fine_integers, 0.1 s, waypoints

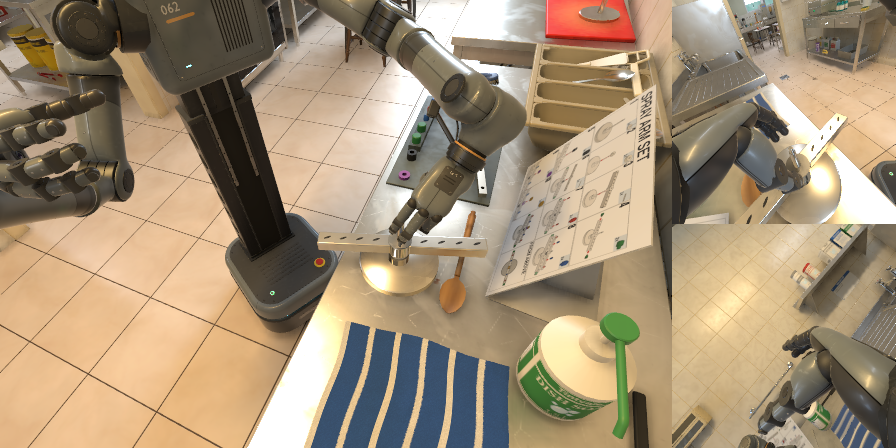R 547 -280 1349, 30 95 11, 93 -32 18, 96, tips 17 -13 122, 29 106 123, 6 107 125, -18 107 121. L 651 91 1014, -34 -13 -93, -38 92 1, 62, tips 17 -7 124, 27 -86 125, 6 -86 125, -13 -40 67. Base. Camera 955 -241 1529, -56 32 -76, 59 81 -9
54692,-28019,134866,-12695,-11245,-16326,9600,1684,-1274,12192,2906,10596,12350,560,10699,12462,-1797,10678,12108,65117,9064,101416,5404,-27214,922,6192,1728,-739,12379,2711,-8580,12475,560,-8583,12478,-1311,-4029,6683,0,0,0

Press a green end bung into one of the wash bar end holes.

54603,-28006,134950,-12697,-11249,-16330,9600,1682,-1267,12195,2905,10593,12350,560,10697,12462,-1797,10676,12109,63895,11134,105343,4928,-27747,725,4933,1728,-1539,12379,2611,-7780,12475,560,-7733,12478,-1320,-4021,6605,-13,4,-3
